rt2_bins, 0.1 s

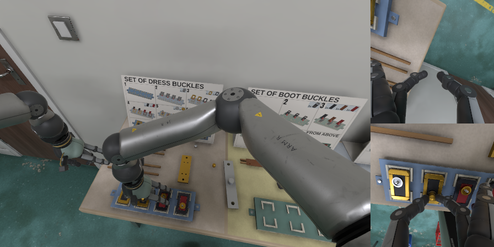R 364 142 46, 0 0 -100, -1 -100 0, 11, tips 0 -15 145, 23 95 136, 0 13 147, -23 89 139. L 497 386 83, 1 0 -100, -13 99 0, 18, tips 0 19 145, 23 -101 131, 0 -17 147, -23 -100 131. Base. Head -3 49. Camera 133 -1 713, 66 -4 -75, -5 -100 0

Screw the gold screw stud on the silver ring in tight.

0 128 128 128 128 128 87 255 128 128 128 128 128 128 128 128 128 128 128 128 128 128 128 128 128 128 217 128 128 128 128 128 128 128 128 128 128 128 128 128 128 128 128 128
